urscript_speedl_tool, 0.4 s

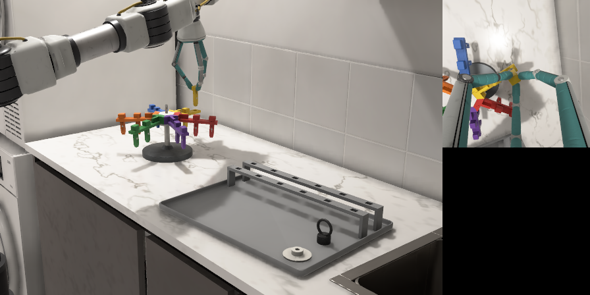R -75 404 1847, 8 99 11, 99 -6 -11, 13, tips 0 -14 198, 10 5 198, -12 7 198. Base. Camera 588, 0 31 95, 100 0 0

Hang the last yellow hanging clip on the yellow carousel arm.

speedl(in_tool([-0.001, 0.000, 0.004, 0.00, 0.00, 0.00]), a=5)
rq_move(255)
set_thumb([0.000, 0.000, 0.000])
set_index([0.000, 0.000, 0.000])
set_middle([0.000, 0.000, 0.000])
set_base([0.000, 0.000, 0.000])
